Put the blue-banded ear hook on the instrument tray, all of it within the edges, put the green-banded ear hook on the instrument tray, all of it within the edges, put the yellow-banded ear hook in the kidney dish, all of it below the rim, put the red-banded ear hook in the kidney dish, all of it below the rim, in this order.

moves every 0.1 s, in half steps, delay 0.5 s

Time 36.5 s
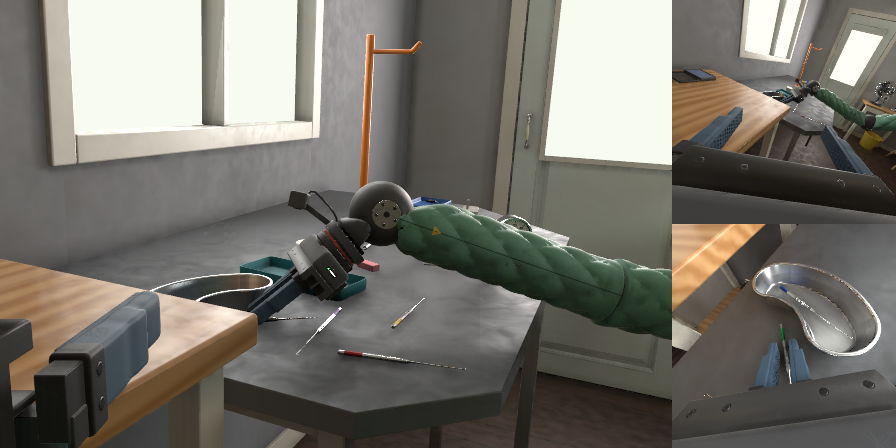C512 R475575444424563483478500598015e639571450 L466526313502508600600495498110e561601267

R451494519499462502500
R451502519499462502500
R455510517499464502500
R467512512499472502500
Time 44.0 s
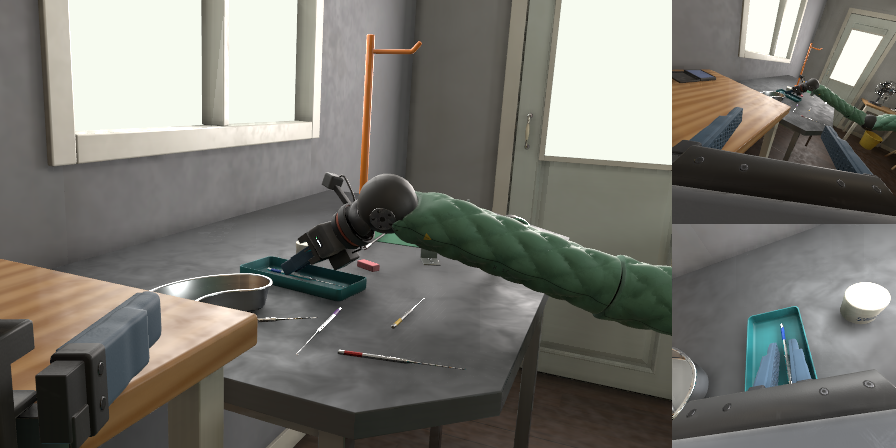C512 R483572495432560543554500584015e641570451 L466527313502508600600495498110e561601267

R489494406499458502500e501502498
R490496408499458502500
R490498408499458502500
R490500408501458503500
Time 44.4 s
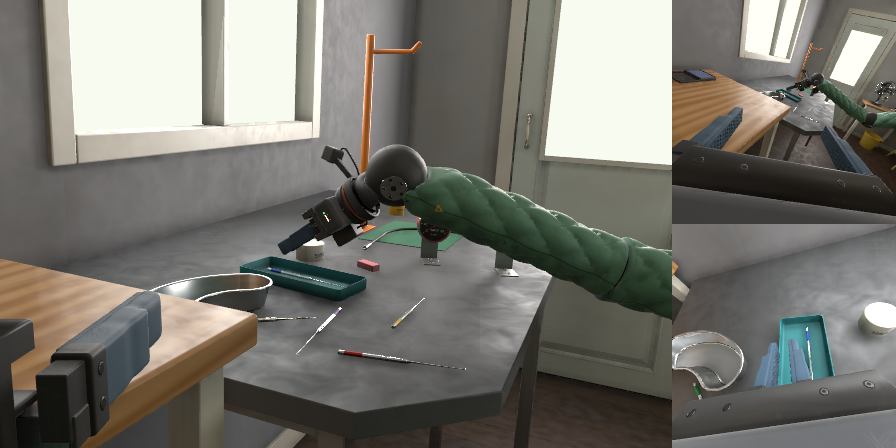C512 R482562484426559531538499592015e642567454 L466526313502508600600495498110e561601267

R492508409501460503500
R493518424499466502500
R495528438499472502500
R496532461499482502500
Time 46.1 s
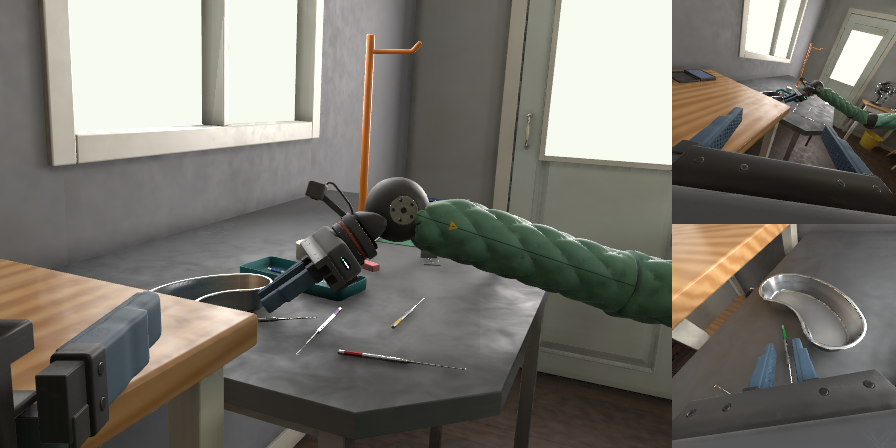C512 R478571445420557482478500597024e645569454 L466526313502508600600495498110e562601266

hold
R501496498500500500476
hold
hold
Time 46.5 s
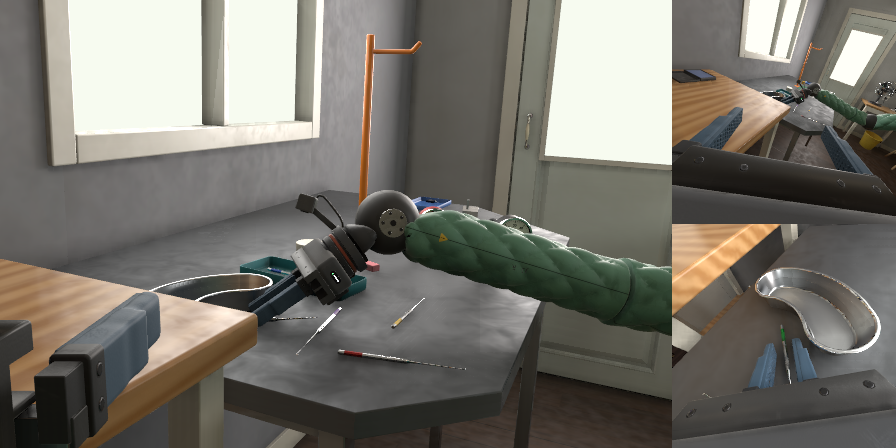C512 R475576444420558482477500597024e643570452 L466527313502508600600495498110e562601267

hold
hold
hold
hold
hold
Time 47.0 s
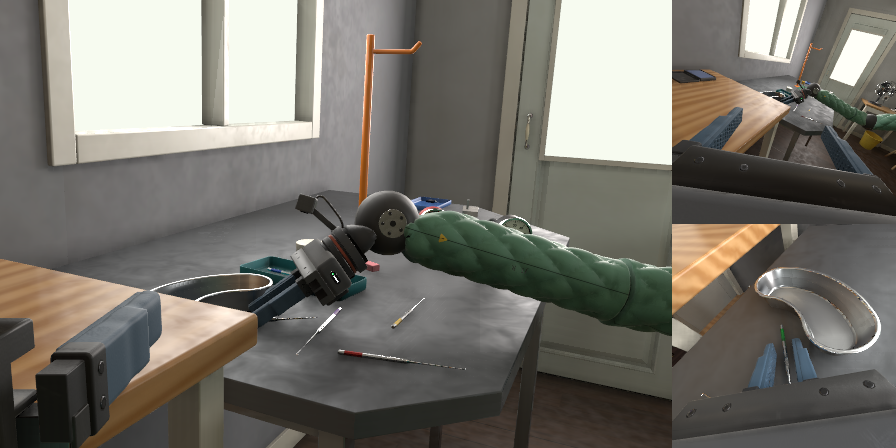C512 R475576444420558482477500597007e643570452 L466526313502508600600495498110e561601266

R502480496
R503462499
R503440506500504500500
R505428516500510500500
R508440536500520500500
R511464556500530500500
R513482568502536501500
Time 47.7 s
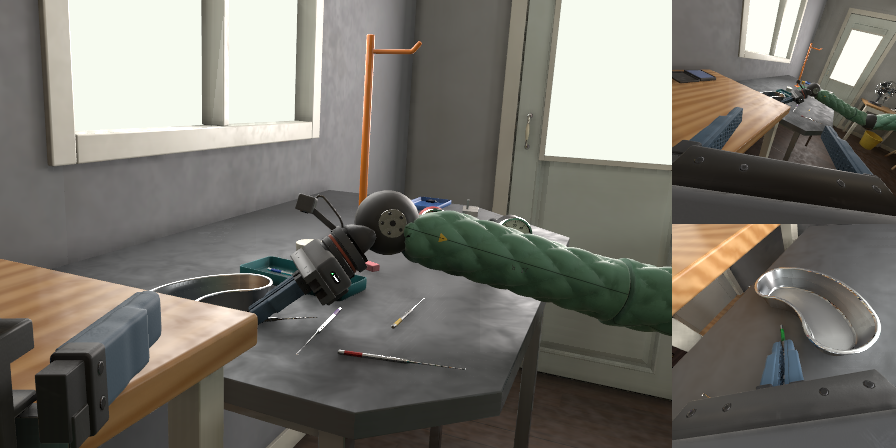C512 R475574444420557482478500597004e642569452 L466526313502508600600495498110e561601266

R514492576502540501500e497514489
R515498578500542500500
R515504578500544500500
R517508579502544501500
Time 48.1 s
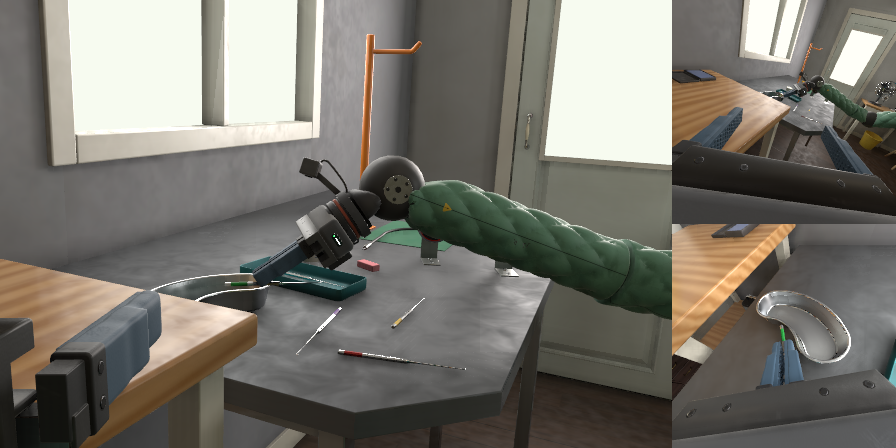C512 R476563449419558488485500599004e642566455 L466526313502508600600495498110e562601266

R516518576503542499500
R517524575501542498500
R515524569500538500500
R511518551502528501500
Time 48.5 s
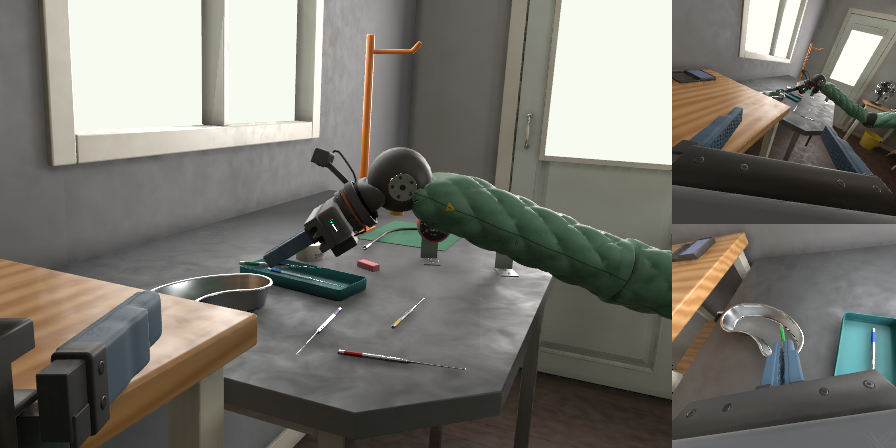C512 R478562464419557509512500599004e643567454 L466526313502508600600495498110e561601266

R508510532502520501500
R506502514
hold
R501496498
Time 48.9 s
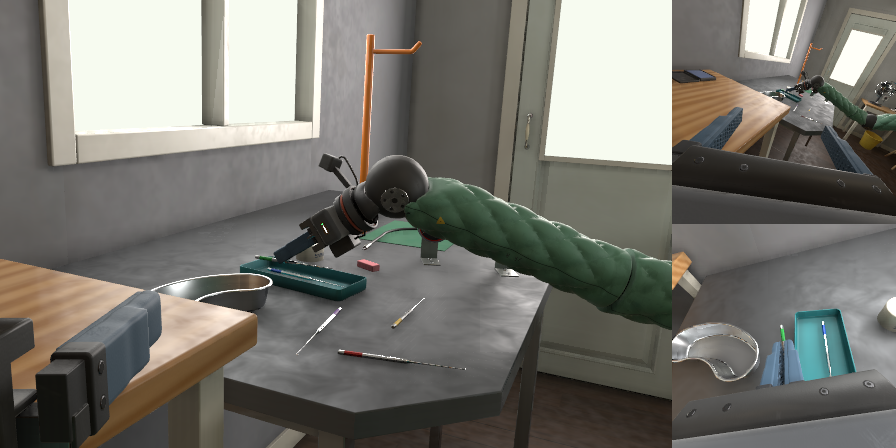C512 R481566483427558536544500590004e642572450 L466526313502508600600495498110e561601266

hold
hold
hold
R501512498
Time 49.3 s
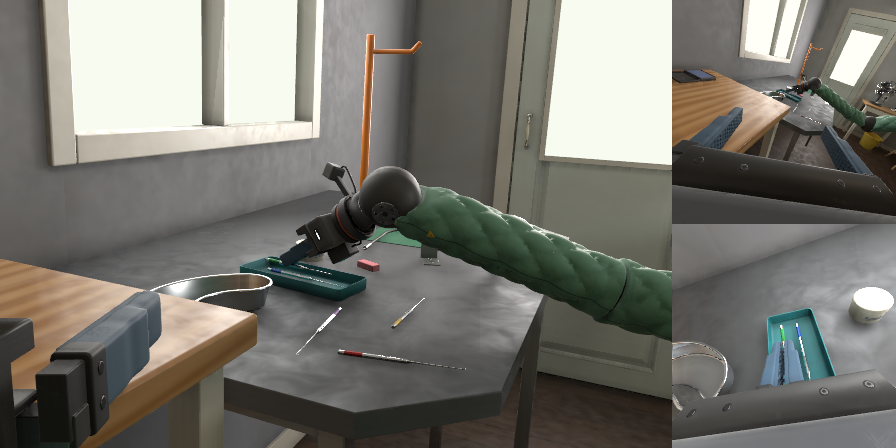C512 R483569489431557545555500584004e641573449 L466526313502508600600495498110e561601266

R501528498
R501530498500502500500
R501518498500502500511
hold
hold
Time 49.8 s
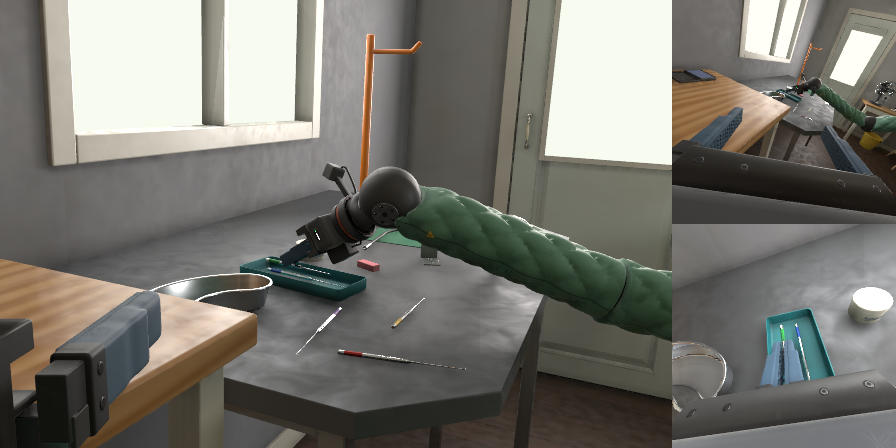C512 R482569489431557545554500584004e641573449 L466526313502508600600495498110e561601266

hold
R501496498
hold
hold
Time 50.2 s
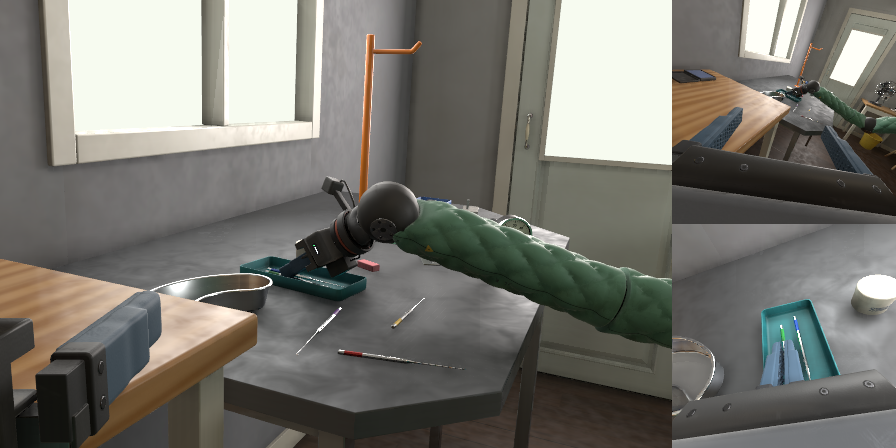C512 R482574489432557545555500583004e641575447 L466526313502508600600495498110e561601266

hold
R502482496500498500500
R506468494501496498500
R513456489501488498500
R520456484501480498500
R529468479501470498500
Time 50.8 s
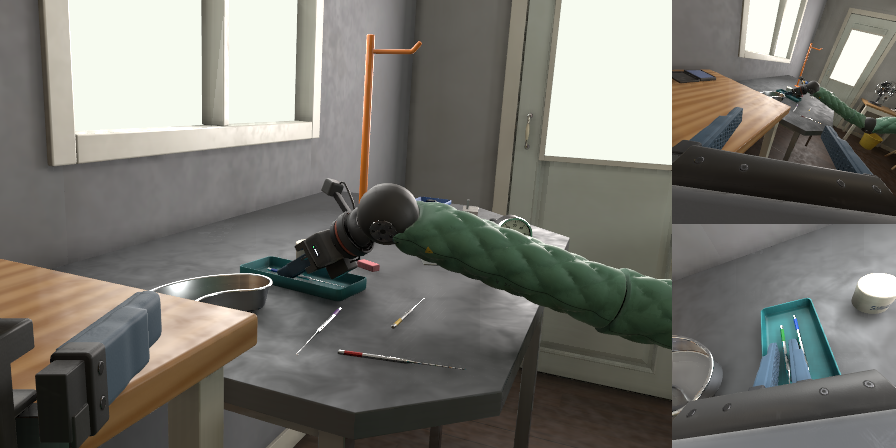C512 R482575489432557545555500583015e641575447 L466526313502508600600495498110e561601266

R533486472500464496500
R536494471500460496500
R537496470500460496500
R537496470502460496500
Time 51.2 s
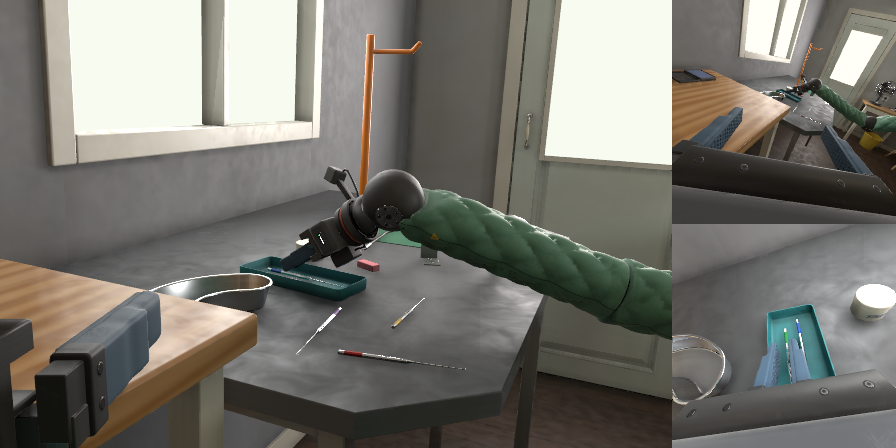C512 R485568488429558540548499588015e644571451 L466526313502508600600495498110e561601267

R535496469502460496500
R536498471500460496500
R537498470500458496509
R537496470499458497500
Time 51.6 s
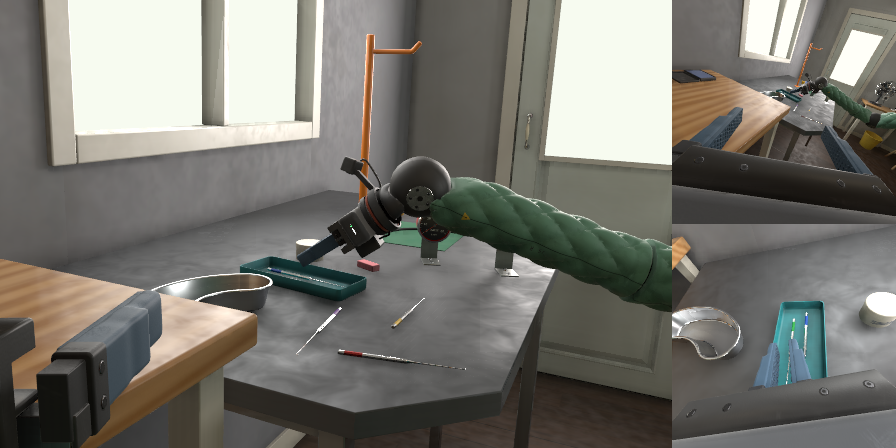C512 R491566483423560523527498596015e653567457 L466526313502508600600495498110e562601266

R538496471499458497500
R537496470500460496500
R537496470502460496500e501496503
R537496470502460496500e496500500
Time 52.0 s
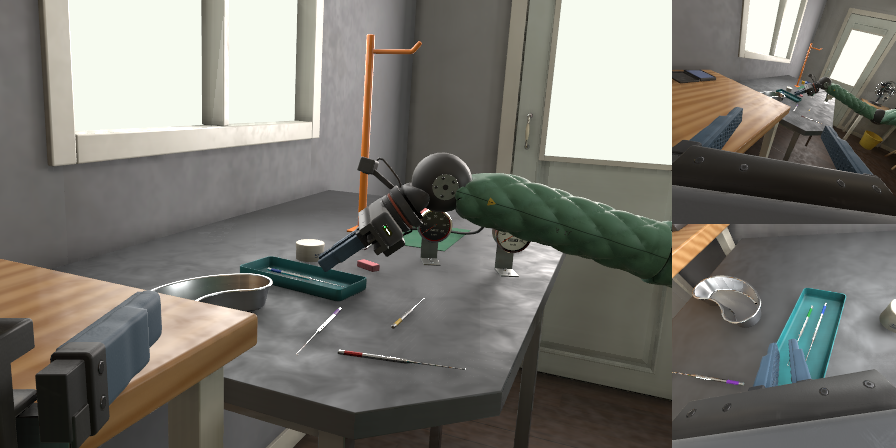C512 R498566477421562501499496600015e663560463 L466526313502508600600495498110e561601266

R538496471500462496500e494500499
R537496470500462496500
R537498470500460496500
R537498470500460496500
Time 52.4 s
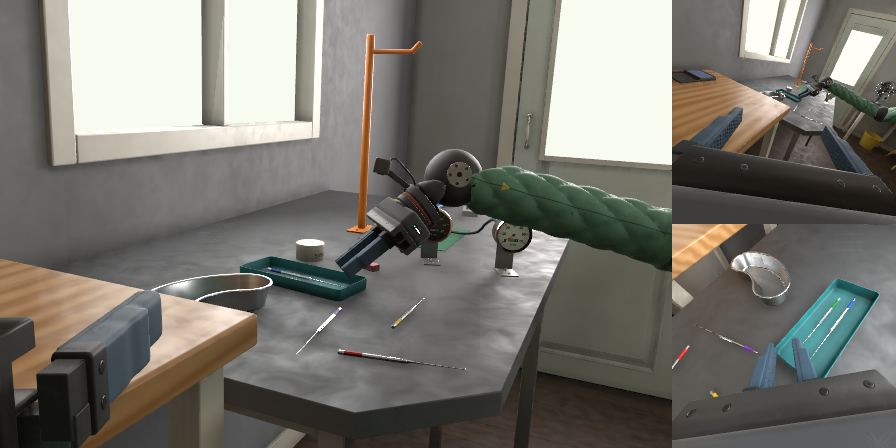C512 R506567471426564479470496595024e669555467 L466526313502508600600495498110e561601266

R538498471500460496500
R538504471502460496500
R538510471502460496500
R537516470500462496500
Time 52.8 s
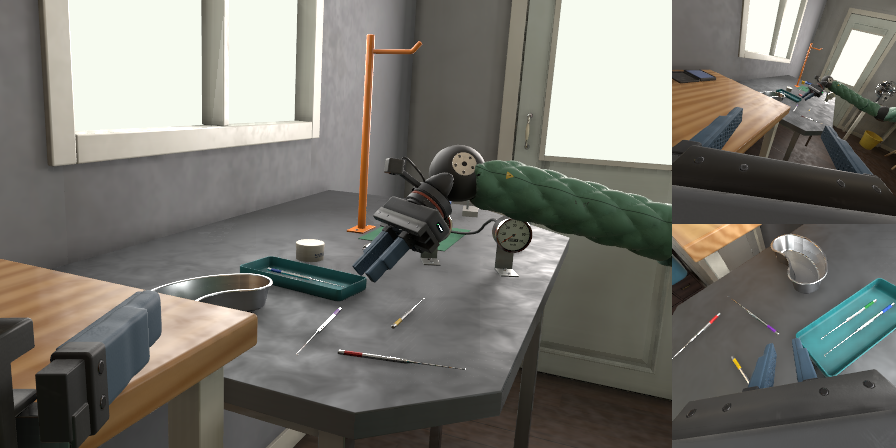C512 R513567466436566460444497583024e671553467 L466526313502508600600495498110e562601266

R535516473500464496500
R525512479502474496500
R516506486502482496500
R509500491
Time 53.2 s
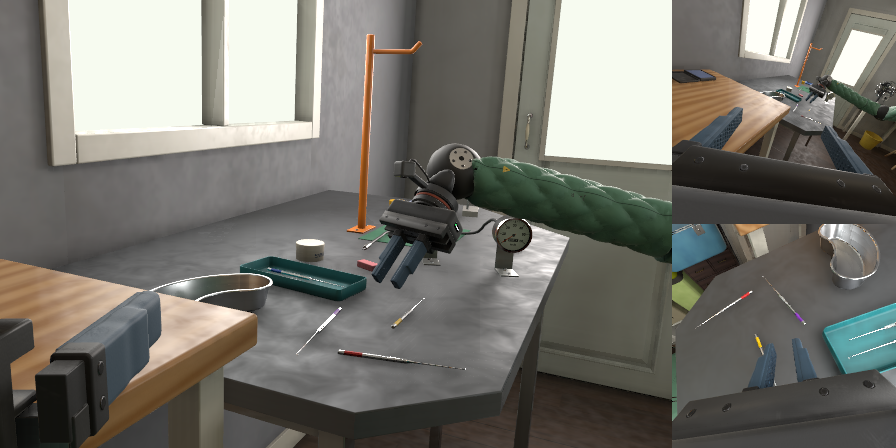C512 R521568460452568444423498564024e670552468 L466526313502508600600495498110e562601266

hold
R503496499
hold
R499498497
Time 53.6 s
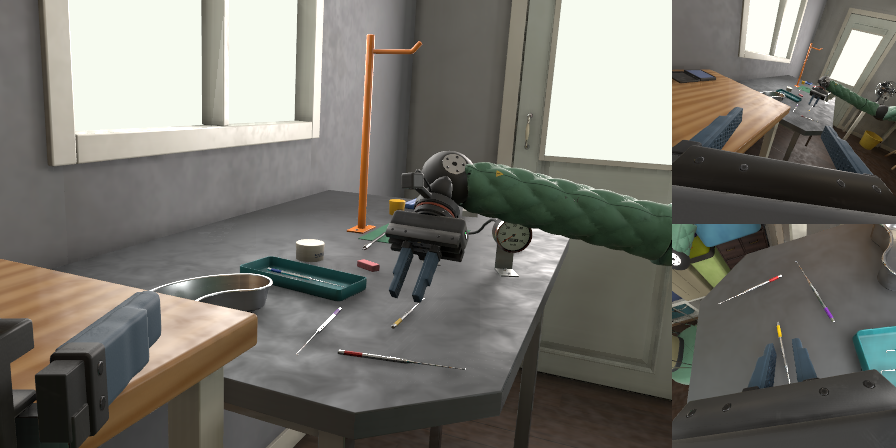C512 R527571456467569436411499545024e669552468 L466526313502508600600495498110e562601266

R497510489
R494520481
R495520484
R497510489
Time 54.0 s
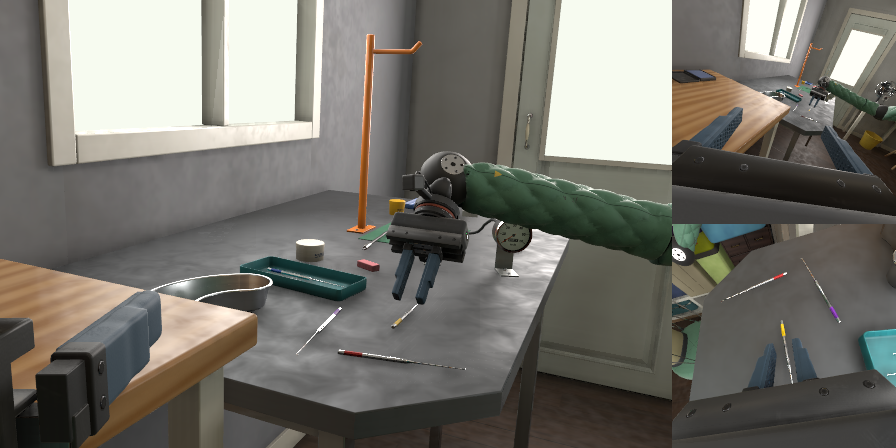C512 R528572455469570435410500543024e668552468 L466526313502508600600495498110e562601266

hold
R500498496
hold
R501498498500500500476
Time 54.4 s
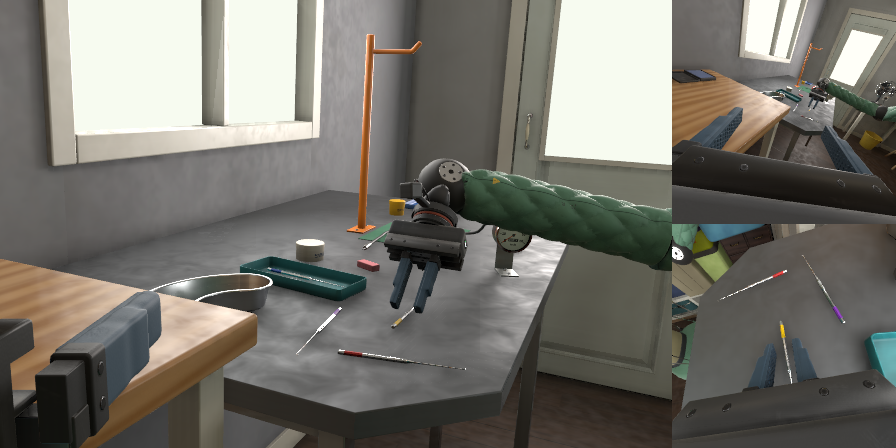C512 R527575453469570435410500543024e668553467 L466526313502508600600495498110e562601266

hold
hold
hold
hold
hold
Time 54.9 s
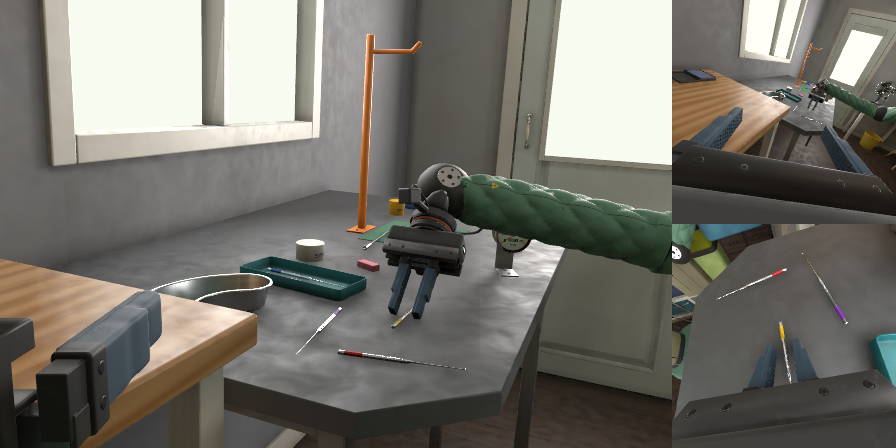C512 R527576453469570435410500543024e667554467 L466526313502508600600495498110e562601266

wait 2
R497482496
R486464497500502500500
R459444496500506500500
R431438497500512500500
R403450496502516501500
R390474498502520501500
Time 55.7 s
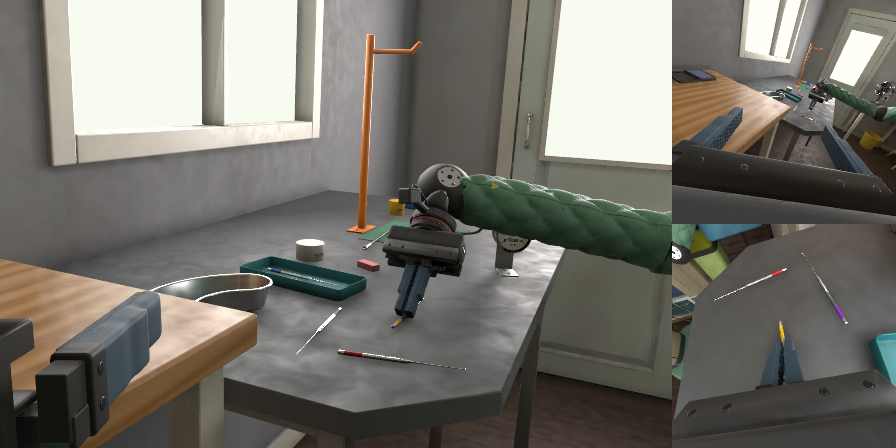C512 R527576453469569435410500543004e667554467 L466526313502508600600495498110e562601266

R384488497502520501500
R381494498501522503500e389512466
R381496498501522503500
R381498498502522501500
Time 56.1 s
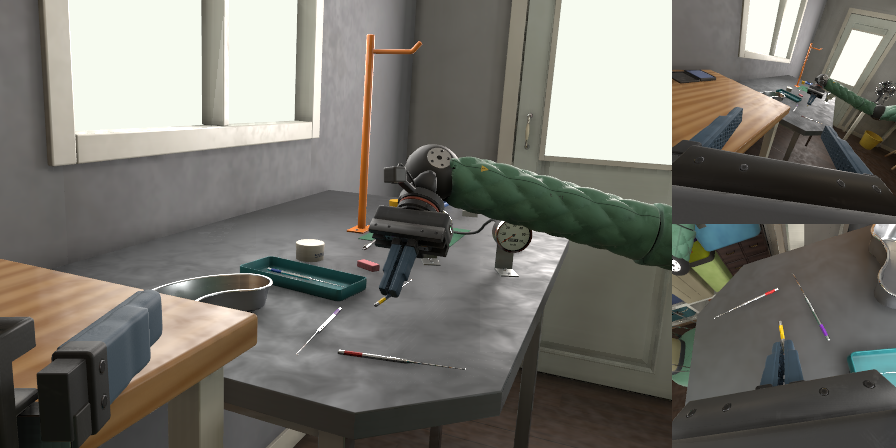C512 R518567452466569436412501547004e659553467 L466526313502508600600495499110e562601266

R381496498502522501500
R386498498502522501500
R386500498502522501500
R394500500502520501500
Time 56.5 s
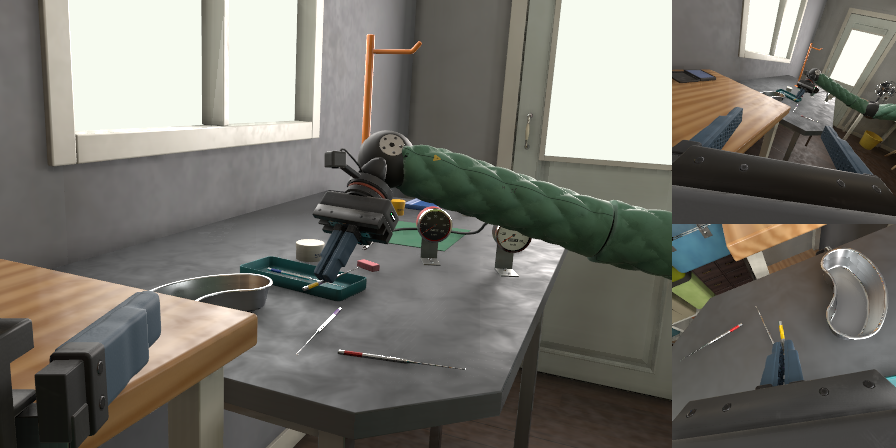C512 R492564452457569442420500560004e635554460 L466527313502508600600495498110e561601266

R420500498502516501500
R448498499502510501500
R479498500502506501500
hold
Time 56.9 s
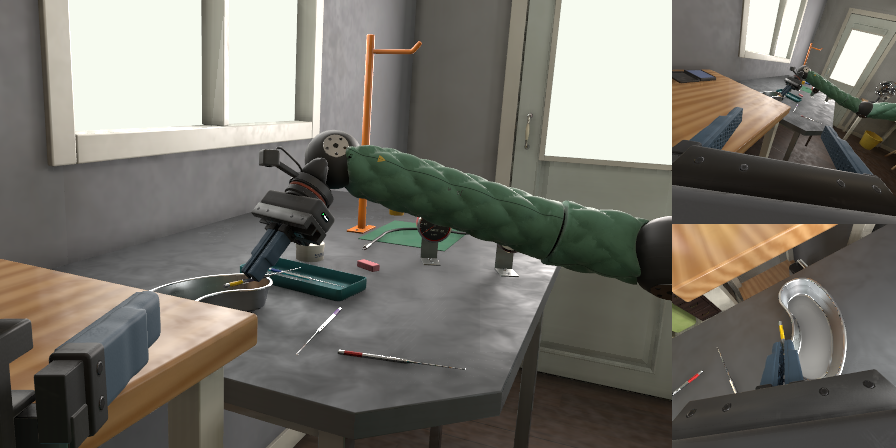C512 R470564451450569448428500570004e619551454 L466526313502508600600495499110e561601266

hold
hold
R499516497
R500534496500498500500
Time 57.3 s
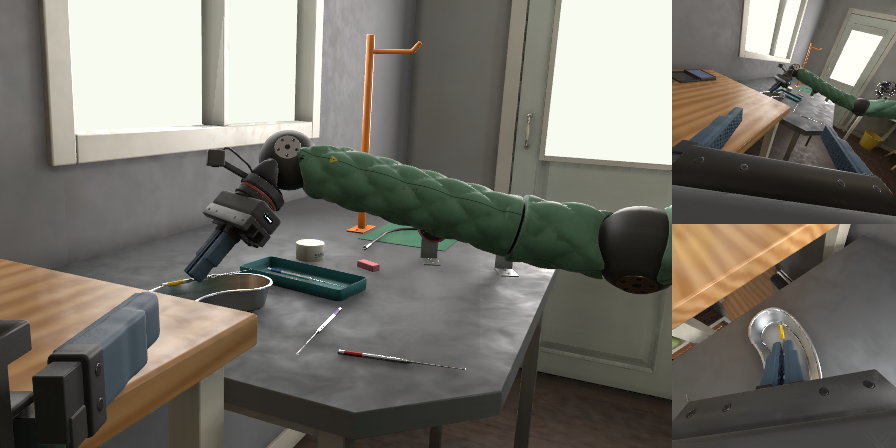C512 R453565451445570454436500577004e605547448 L465527313502508600600495498110e562601266

R502542496
R503536499e483516477
R504526497
R502516496500500500510
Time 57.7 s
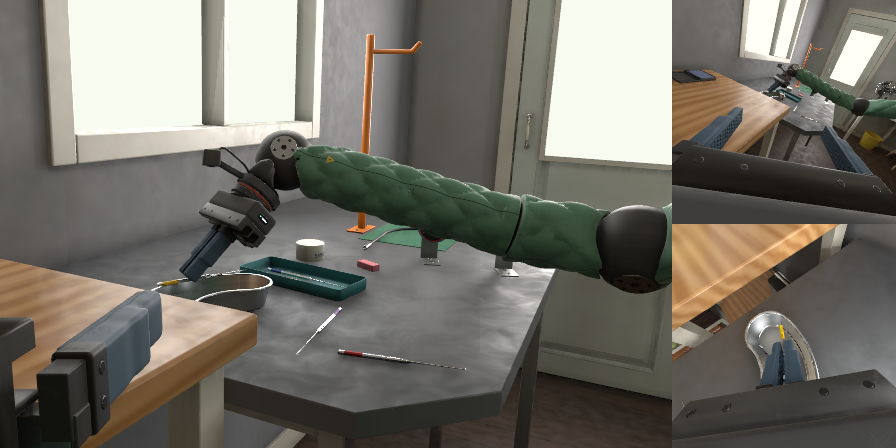C512 R452565451444570455437500578004e605547448 L466526313502508600600495499110e562601266

R499504497500500500506
hold
R502494496
hold
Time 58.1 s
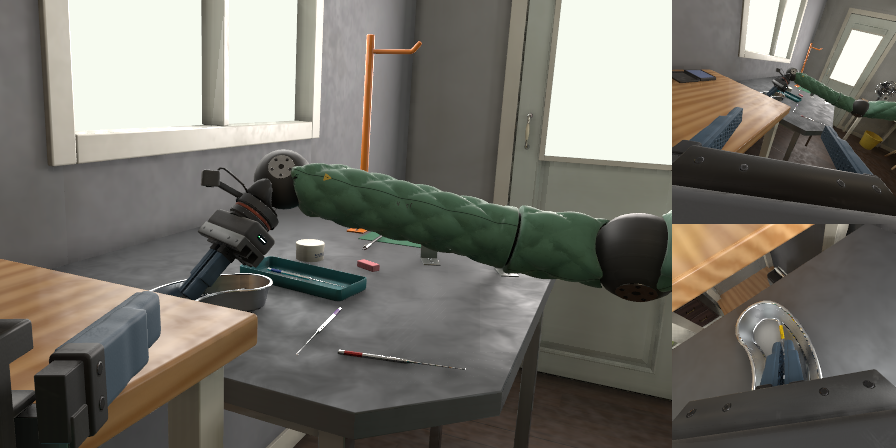C512 R451573451444569454436500577004e605550446 L466526313502508600600495498110e562601266

hold
hold
R501482498
R505466496
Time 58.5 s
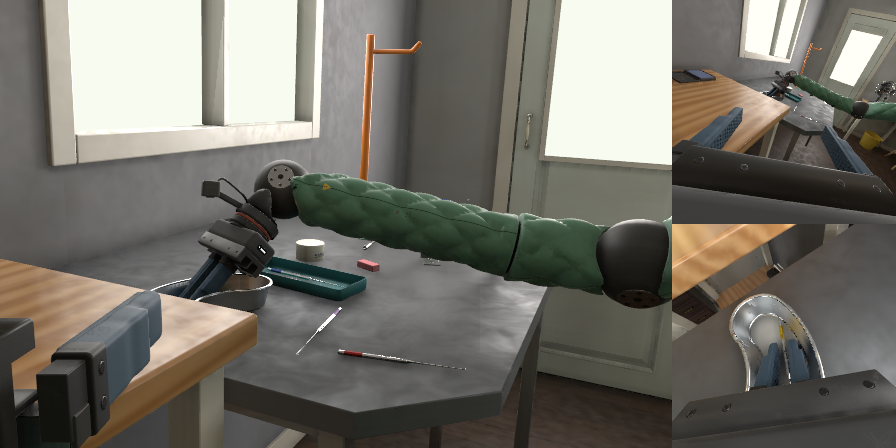C512 R451576450445569454436500577010e605551445 L466526313502508600600495498110e562601266

R517448489500506500500
R535442480499514502500
R559454470501524503500
R580474457500532504500
R591490449498536504500e606548523 L501498498
